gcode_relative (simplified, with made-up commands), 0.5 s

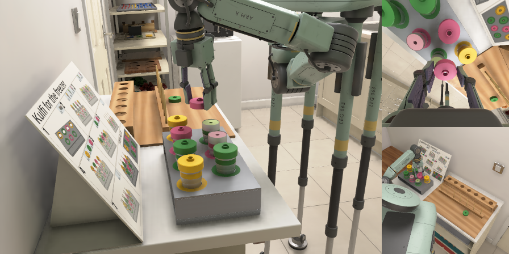R 674 38 1036, -16 -5 -99, 26 -96 0, 50. Base. Camera 1230 656 1296, -60 -71 -37, -75 66 -4

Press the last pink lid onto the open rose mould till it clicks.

G91 G1 X23.8 Y74.7 Z-7.2 A-0.1 B0.1 C5.4 S40.3
